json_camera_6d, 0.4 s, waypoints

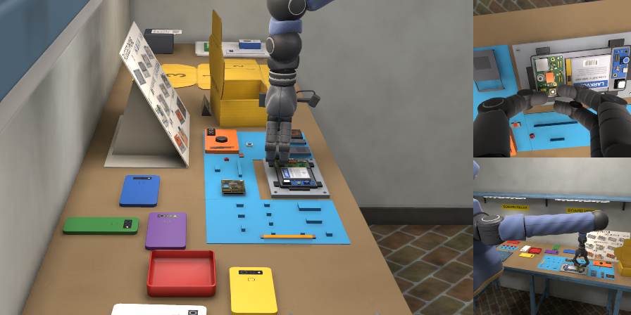R 95 3 1801, -3 95 33, -12 32 -94, 11, tips 0 -18 159, 15 18 161, -15 13 159. Base. Camera 622, 3 -94 -33
{"arm": {"position": [0.095, 0.003, 1.801], "rotation": [0.993, 0.066, -0.100, -0.116, 0.320, -0.940], "gripper": 0.011, "thumb": [0.000, -0.018, 0.159], "index": [0.015, 0.018, 0.161], "middle": [-0.015, 0.013, 0.159]}, "base": [0.000, 0.000, 0.000]}

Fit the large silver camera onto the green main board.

{"arm": {"position": [0.096, -0.002, 1.799], "rotation": [0.993, 0.066, -0.100, -0.116, 0.320, -0.940], "gripper": 0.010, "thumb": [0.000, -0.017, 0.158], "index": [0.015, 0.016, 0.160], "middle": [-0.015, 0.015, 0.160]}, "base": [0.000, 0.000, 0.000]}
